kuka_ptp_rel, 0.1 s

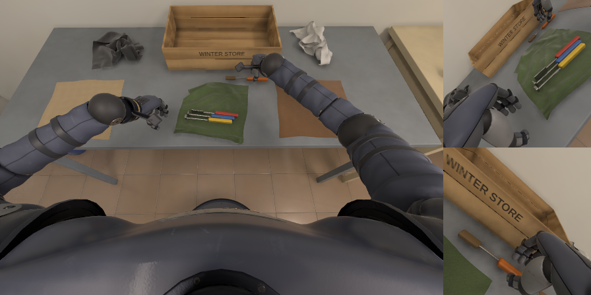R joints 51 24 -60 72 18 -52 49, 708 -142 34, 20 0 -98, 98 4 20, 24, tips 15 28 124, 21 66 126, 4 67 125, -13 67 121, -28 69 109. L joints 24 60 -44 128 35 -65 42, 450 218 73, 1 0 -100, -96 29 -1, 40, tips 14 -20 124, 21 -74 125, 4 -74 126, -13 -75 121, -27 -77 109. Torso joints 709. Base. Head 0 66. Camera 110 0 597, 41 0 -91, 0 -100 0

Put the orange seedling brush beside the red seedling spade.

R: PTP_REL {A1 -0.04, A2 -0.28, A3 -0.06, A4 -0.94, A5 0.25, A6 0.71, A7 -0.44}
R: GRIP(24.3)
L: GRIP(39.8)
